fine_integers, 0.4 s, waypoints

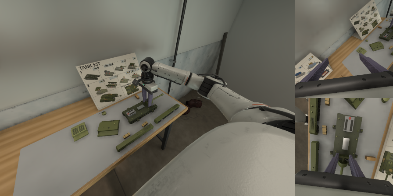R 521 -321 54, 1 0 -100, 100 4 1, 41. L 465 296 352, 71 -23 -66, -50 -83 -25, 128. Base. Camera 137 -48 512, 61 -43 -67, -58 -81 0
52077,-32130,5434,21691,22651,91,4100,46542,29571,35154,-27014,9182,-12863,12800,0,0,0

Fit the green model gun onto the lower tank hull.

51969,-32286,4434,21711,22657,-36,3728,46603,29521,35147,-27016,9184,-12848,12800,7,-2,0
